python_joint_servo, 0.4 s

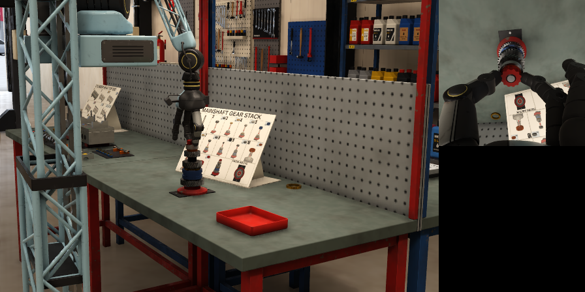R joints -64 57 -27 122 81 23 -121, 453 323 200, 0 -1 -100, 1 100 -1, 31, tips 0 -30 175, 30 95 176, 0 24 177, -30 94 176. Torso joints 872. Camera -356 -1657 544, 41 89 -17, 91 -42 1
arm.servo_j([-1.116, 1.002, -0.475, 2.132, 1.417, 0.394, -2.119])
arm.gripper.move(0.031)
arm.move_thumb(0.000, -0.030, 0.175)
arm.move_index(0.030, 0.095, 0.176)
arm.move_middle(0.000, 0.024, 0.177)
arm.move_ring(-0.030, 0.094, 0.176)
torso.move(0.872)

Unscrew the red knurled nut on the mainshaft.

arm.servo_j([-1.086, 0.990, -0.442, 2.133, 1.406, 0.365, -2.394])
arm.gripper.move(0.033)
arm.move_thumb(0.000, -0.031, 0.175)
arm.move_middle(0.000, 0.026, 0.177)
arm.move_ring(-0.030, 0.095, 0.176)
